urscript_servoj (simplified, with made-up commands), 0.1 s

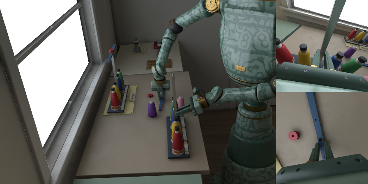R joints 17 64 -61 83 75 -67 -1, 260 -483 16, -12 -12 -99, -70 72 0, 17. L joints 36 7 -85 74 -27 -36 -87, 455 -125 142, 71 -60 -38, -65 -76 0, 13. Torso joints 516. Base. Camera 1329 859 936, -50 -74 -45, -80 60 -11
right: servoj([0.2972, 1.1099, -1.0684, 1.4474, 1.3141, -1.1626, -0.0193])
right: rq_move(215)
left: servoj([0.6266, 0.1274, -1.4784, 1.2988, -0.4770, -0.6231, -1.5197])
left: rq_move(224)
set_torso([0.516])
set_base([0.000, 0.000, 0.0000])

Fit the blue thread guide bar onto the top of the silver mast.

right: servoj([0.2971, 1.1106, -1.0684, 1.4487, 1.3141, -1.1628, -0.0186])
right: rq_move(233)
left: servoj([0.6053, 0.1103, -1.4685, 1.2455, -0.5499, -0.5875, -1.4831])
left: rq_move(239)
set_base([0.000, 0.000, 0.0001])
